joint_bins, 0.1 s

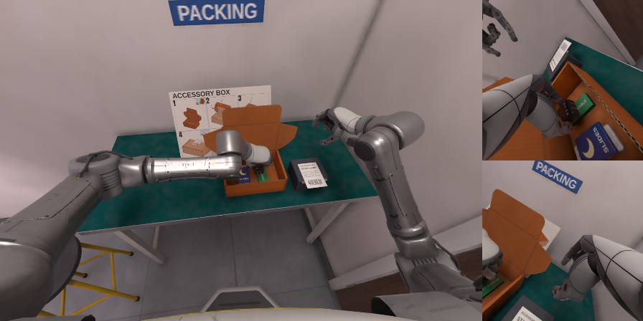R joints 13 33 -1 130 37 -75 19, 604 -295 237, 32 23 -92, 91 21 37, 32, tips 13 18 134, 16 84 136, 7 47 80, -11 43 71. L joints 57 27 -78 101 38 -45 2, 600 -98 71, 35 0 -94, -7 100 -2, 20, tips 14 -25 134, 16 -76 135, 7 -47 72, -11 -44 65. Torso joints 800. Base. Head -3 50. Camera 133 -6 674, 64 -3 -77, -5 -100 0

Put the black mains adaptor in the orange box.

128 128 128 128 128 128 128 78 128 128 128 128 128 128 128 128 128 128 128 128 126 125 127 123 126 130 127 13 128 128 128 128 128 128 128 128 128 128 128 128 128 128 128 128 128 128
